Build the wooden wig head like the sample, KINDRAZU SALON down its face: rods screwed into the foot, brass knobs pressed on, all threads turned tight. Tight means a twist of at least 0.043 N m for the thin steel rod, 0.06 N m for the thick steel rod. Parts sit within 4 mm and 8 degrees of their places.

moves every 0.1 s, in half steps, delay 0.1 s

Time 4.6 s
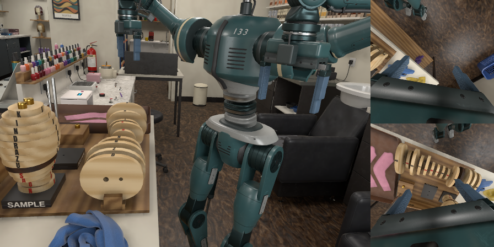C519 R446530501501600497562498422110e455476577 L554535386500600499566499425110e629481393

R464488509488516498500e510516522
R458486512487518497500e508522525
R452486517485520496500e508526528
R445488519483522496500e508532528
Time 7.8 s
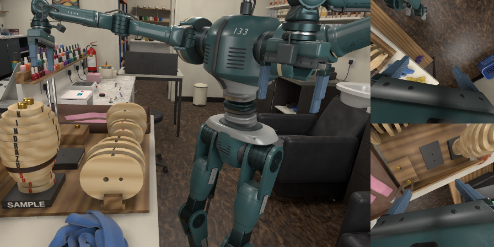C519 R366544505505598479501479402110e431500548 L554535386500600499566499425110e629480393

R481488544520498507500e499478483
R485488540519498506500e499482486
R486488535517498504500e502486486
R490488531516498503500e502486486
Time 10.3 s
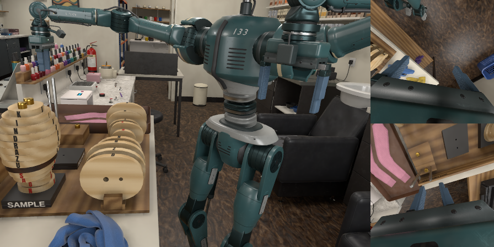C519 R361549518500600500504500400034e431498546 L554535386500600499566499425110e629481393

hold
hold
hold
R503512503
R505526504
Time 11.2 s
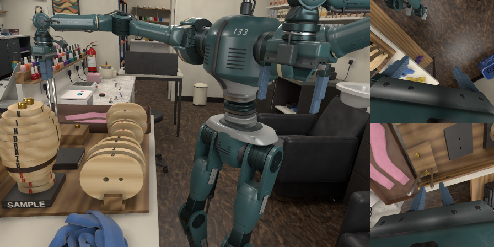C519 R362561520500600500504500400034e431503550 L554535386500600499566499425110e629481393

R500538500
R500526500
R500512500
hold
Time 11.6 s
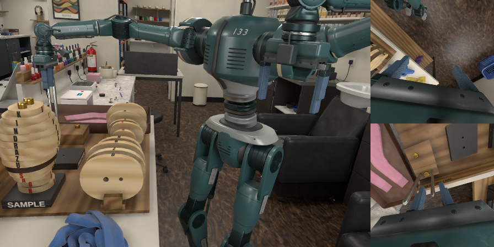C519 R362567520500600500504500400034e431505550 L554535386500600499566499425110e629481393

hold
R500500500500500500466
hold
hold
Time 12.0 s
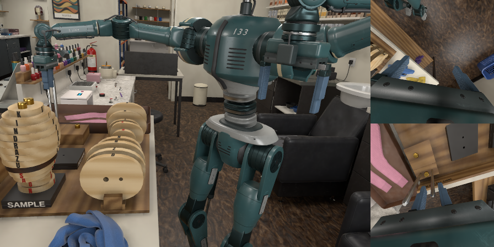C519 R362567520500600500504500400020e431505550 L554535386500600499566499425110e629481393

hold
hold
hold
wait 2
R501486498
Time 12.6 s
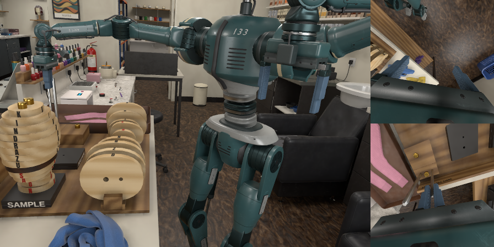C519 R362567520500600500504500400009e431505550 L554535386500600499566499425110e629481393

R501470498
R500444500e503472497
R501422498
R505416491
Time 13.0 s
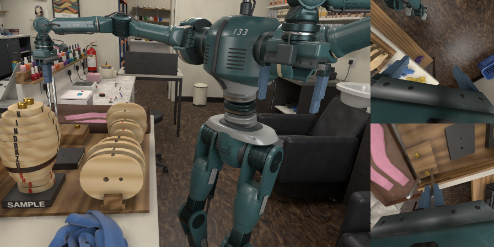C519 R362557520500600500504500400009e432500550 L554535386500600499566499425110e629481393

R511424481
R523450464
R535474443
R546496427
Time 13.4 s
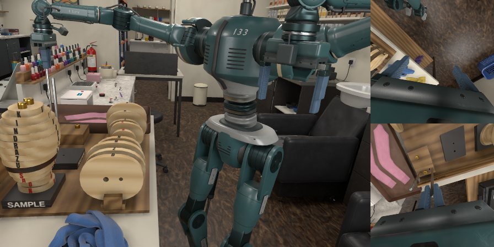C519 R367546513500600500504500400009e433495549 L554535386500600499566499425110e629481393

R551506415
R555510410501500498500
R554512412e498488475
R553516416
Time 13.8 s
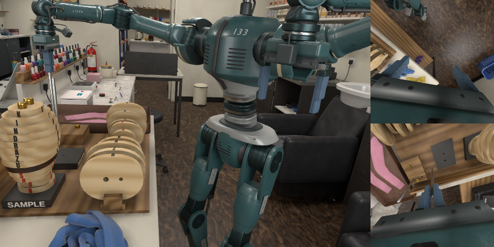C519 R378548495500600501504501400009e432494546 L554535386500600499566499425110e629480393

R548522425
R538530440
R527532455
R519532469
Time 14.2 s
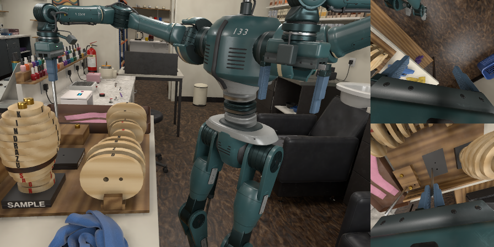C519 R386553482500600501504501400009e431494542 L554535386500600499566499425110e629480393

R514528478
R509522486
R505514491
hold
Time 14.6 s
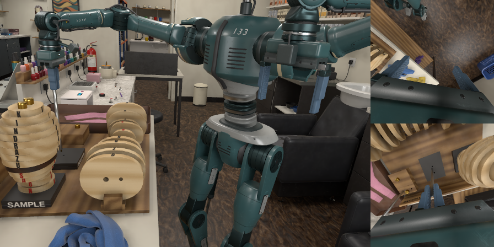C519 R388558478500600501504501400009e431496540 L554535386500600499566499425110e629480393

hold
hold
R502500501
R504504501
R507506501
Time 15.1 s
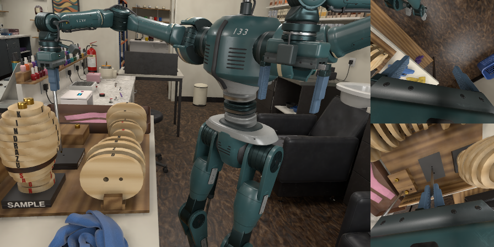C519 R389559478500600501504501400009e431496540 L554535386500600499566499425110e629480393

R509506502
R509506502
R504506501
R502508501
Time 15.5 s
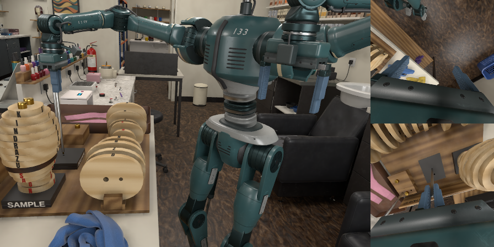C519 R390560478500600501504501400009e431496541 L554535386500600499566499425110e629480393

R500508500
R500508500
R500506500
R500506500
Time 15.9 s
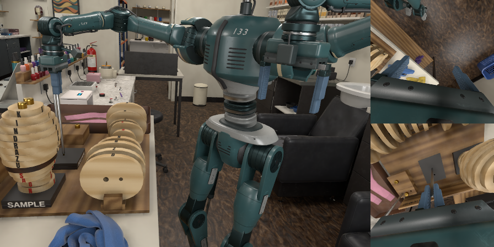C519 R390562478500600501504501400009e431497541 L554535386500600499566499425110e629480393

R500506500
R500504500
hold
hold
R500502500500546500500
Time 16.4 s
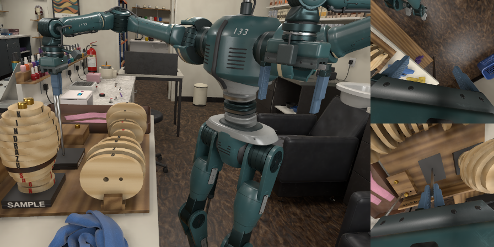C519 R390562478500600501504501400009e431497541 L554535386500600499566499425110e629480393

R500500500500594500500e503488497
R500500500500614500500
R500500500500616500500
R500500500500616500500
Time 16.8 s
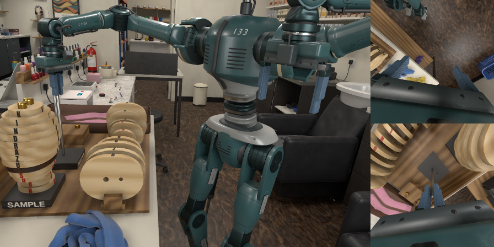C519 R390563478500600501436501423009e431496540 L554535386500600499566499425110e629481393

R502500501500616500500e501490496
R502500501500614500500
R500500503500616500500e500502503
R500500503500618500500
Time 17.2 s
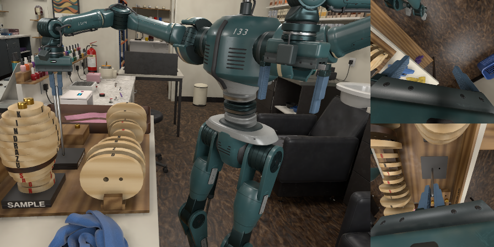C519 R390563478500600501401500485009e431495539 L554535386500600499566499425110e629480393

R503502503500616500500
R503502503500616500500
R503502503500614500500
R503502503500614500500e500504506
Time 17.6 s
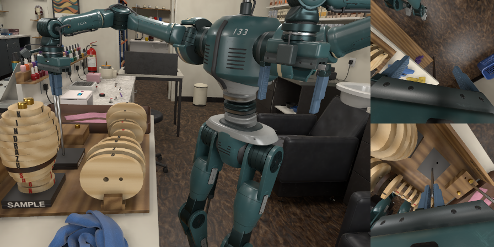C519 R390563478500600501423499564009e431494539 L554535386500600499566499425110e629480393

R503502503500616500500
R504502501500616500500
R504502501500618500500
R504502501500614500500
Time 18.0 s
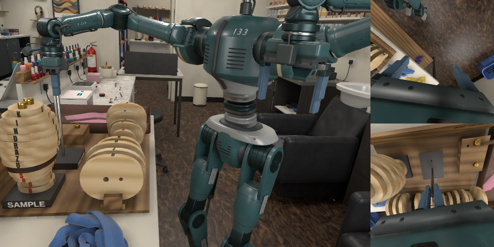C519 R390563478500600501496499600009e431494539 L554535386500600499566499425110e629480393

R504502501500614500500e499506504
R506502500500616500500
R506502500500616500500
R504502498500616500500
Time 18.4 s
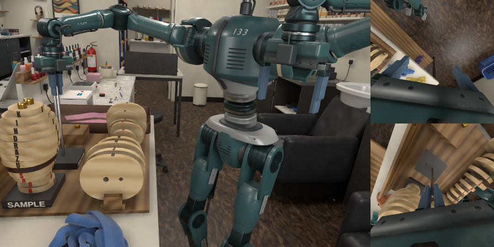C519 R390563479500600501571499570009e431495540 L554535386500600499566499425110e629481393

R504502498500616500500
R504502498500616500500e503488497
R504502498500608500500
R503502497500570500500
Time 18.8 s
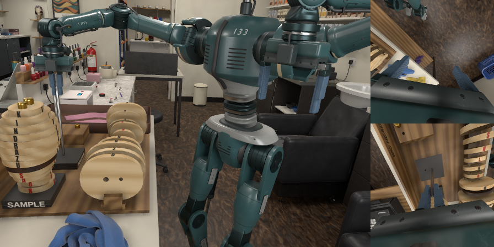C519 R390563479500600501600500495009e431493539 L554535386500600499566499425110e629480393

hold
R503502497500504500500
hold
hold
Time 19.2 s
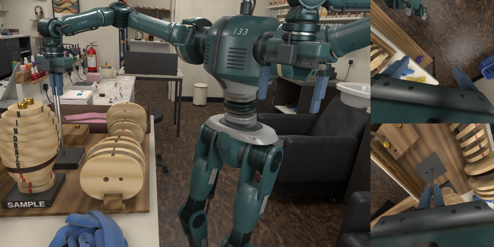C519 R390563479500600501596501473009e432493539 L554535386500600499566499425110e629480393

R500500500500500500500
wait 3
R501500498500500500513
hold
hold
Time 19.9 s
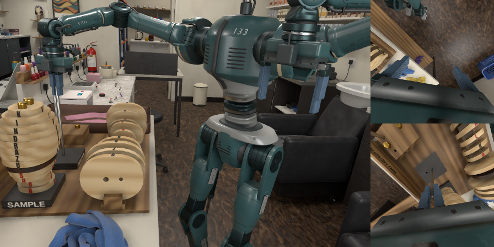C519 R390563479500600501596501473016e432493539 L554535386500600499566499425110e629480393

hold
R499500502500496500500
R500500500500460500500
R500502500500418500500
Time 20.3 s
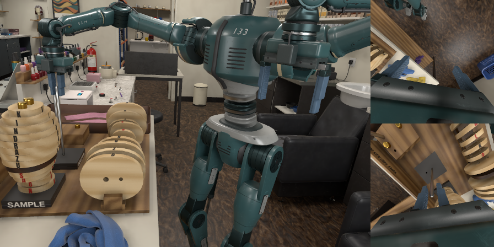C519 R390563479500600501597500476022e431493539 L554535386500600499566499425110e629480393

R501502498500394500500
R500502500500386500500
R500500500500386500500
R500500500502386501500e500500500
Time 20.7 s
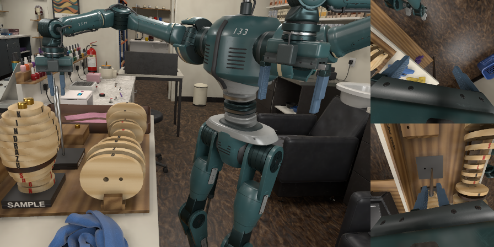C519 R390563479500600501581499558022e431496540 L554535386500600499566499425110e629480393

R500500500500386500500
R500498500500384500500
R499500502500386500500
R500500500500386500500
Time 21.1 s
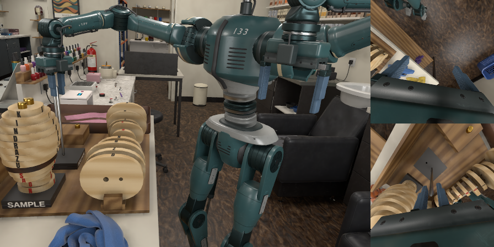C519 R390563479500600501523499597022e431496541 L554535386500600499566499425110e629480393

R500502500500386500500
R500500500500386500500
R500500500500386500500e500502500
R500500500500386500500
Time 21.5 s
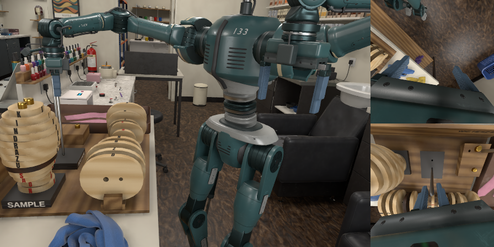C519 R390563479500600501436499577022e430498541 L554535386500600499566499425110e629480393

R500500500500386500500
R500500500500386500500
R500500500500386500500
R500500500500386500500e500500500
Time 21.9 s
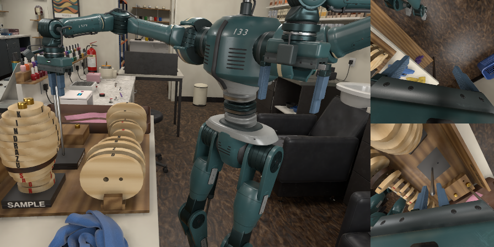C519 R390563479500600501401500516022e430500541 L554535386500600499566499425110e629481393

R500500500500386500500
R498500499500386500500
R499500502500384500500
R499500502500388500500
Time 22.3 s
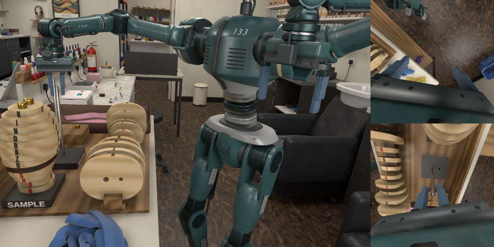C519 R390563478500600501428501431022e430501542 L554535386500600499566499425110e629481393

R500500500500386500500e500500500
R500500500502388501500
R500500500502422501500
R500500500500468500484
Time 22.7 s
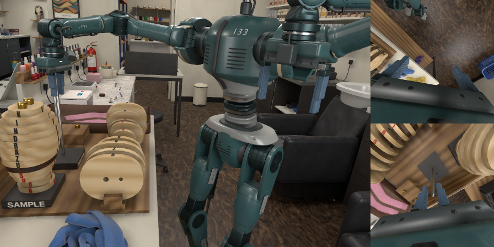C519 R390563479499600501488501401022e430501542 L554535386500600499566499425110e629480393

hold
hold
R500500500500500500500
R500500503500502500500
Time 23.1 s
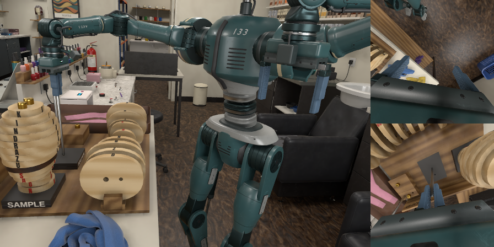C519 R390563478499600501495501400009e430501542 L554535386500600499566499425110e629480393

R500500503500536500500
R500500503500582500500
R500500503500610500500
R500500503500616500500e501490498
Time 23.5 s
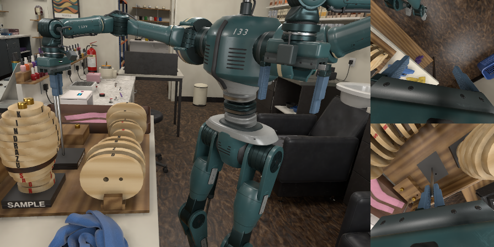C519 R390563478499600501459501409009e430501542 L554535386500600499566499425110e629481393

R500500503500616500500
R500500503500616500500
R500500503500616500500
R500500503500616500500
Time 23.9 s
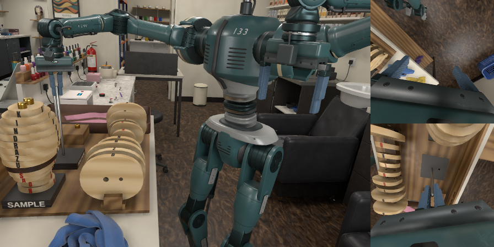C519 R390563478500600501406500467009e430500541 L554535386500600499566499425110e629480393

R500500503500618500500
R500500503499616502500e502490501
R500502503499616502500
R502502504500616500500
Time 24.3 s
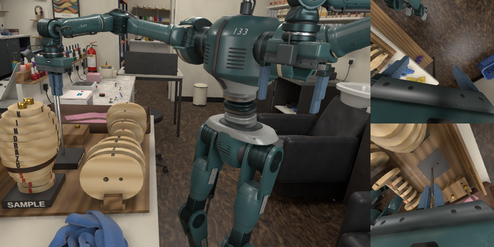C519 R390563478500600501412499547009e430498541 L554535386500600499566499425110e629480393

R502502504500618500500
R502502504500618500500e501490498
R503502503500616500500
R502502501500616500500
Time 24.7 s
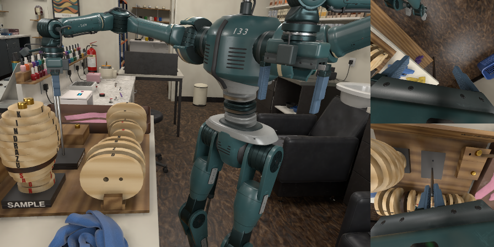C519 R390563478500600501475499597009e431497540 L554535386500600499566499425110e629480393

R502502501500616500500
R503502503500616500500
R502502501500616500500e503490500
R502502501500616500500
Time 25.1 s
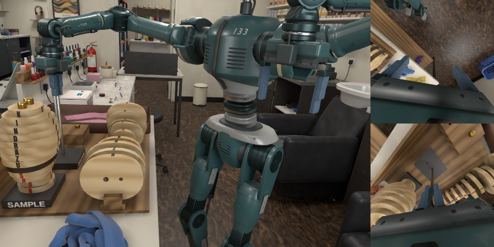C519 R390563478500600501554499584009e431496540 L554535386500600499566499425110e629480393

R502502501500616500500
R502502501500614500500
R502502501500614500500e503488497
R502502501500612500500
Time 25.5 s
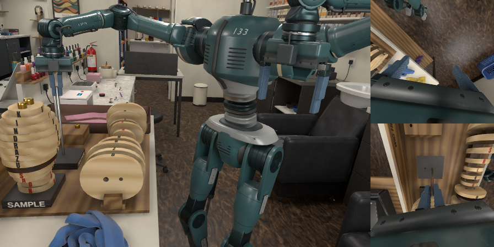C519 R390563478500600501599500517009e431494540 L554535386500600499566499425110e629480393

R502502501500578500500
R502502501500534500500
hold
hold
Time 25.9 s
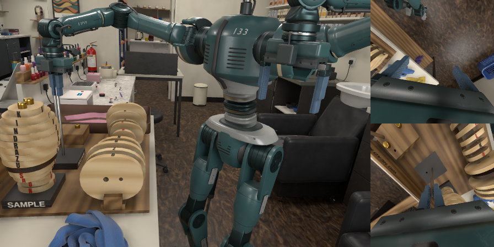C519 R390563479500600501596501472009e431493539 L554535386500600499566499425110e629480393

R500502500500500500513
hold
hold
hold
